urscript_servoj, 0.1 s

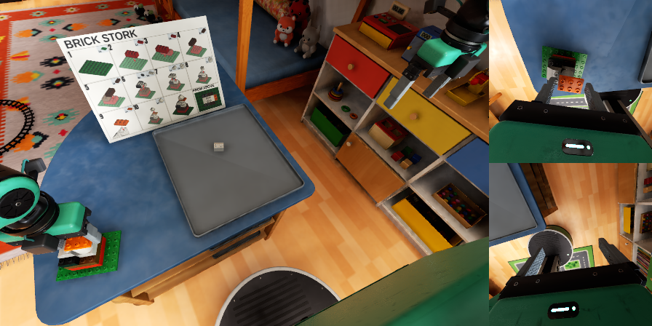R joints 104 70 -74 124 -69 111 -121, 422 -331 306, 0 0 -100, 0 -100 0, 110. L joints 77 83 -77 125 88 -92 31, 430 419 115, -1 1 -100, -19 -98 -1, 60. Torso joints 472. Base. Camera 199 184 607, 49 -27 -83, -37 -92 8
servoj([1.8232, 1.2152, -1.2972, 2.1578, -1.1983, 1.9316, -2.1172]) # right
rq_move(0) # right
servoj([1.3358, 1.4485, -1.3356, 2.1804, 1.5439, -1.6045, 0.5362]) # left
rq_move(116) # left
set_torso([0.472])
set_base([0.000, 0.000, 0.0000])

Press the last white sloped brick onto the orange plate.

servoj([1.3507, 1.4442, -1.3187, 2.1803, 1.5628, -1.6300, 0.5402]) # left
